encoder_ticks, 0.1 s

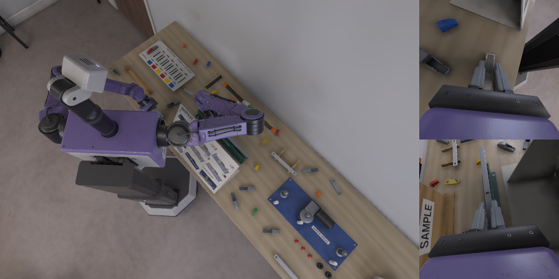R joints 117 82 25 132 22 135 139, 210 -425 900, -51 -52 -69, -70 71 -1, 14. L joints 80 22 57 99 111 40 -88, 310 -47 801, -39 -52 -76, -80 59 0, 22. Torso joints 805. Base. Camera -236 -390 2102, 31 3 -95, 5 -100 -1
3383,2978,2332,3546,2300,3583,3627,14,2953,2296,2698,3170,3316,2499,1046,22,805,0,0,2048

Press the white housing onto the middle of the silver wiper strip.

3301,2941,2375,3519,2376,3463,3719,0,2954,2296,2697,3173,3315,2497,1050,0,805,0,0,2048
